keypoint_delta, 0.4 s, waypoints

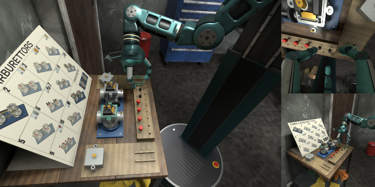R 14 428 497, 19 98 -8, 27 3 96, 67, tips 0 -42 153, 36 21 152, -37 21 152. Base. Camera 520, 5 72 69, 100 -8 0

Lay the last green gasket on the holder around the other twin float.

R531540575505511527533481524t500500500i500501500m500500501 B500500500
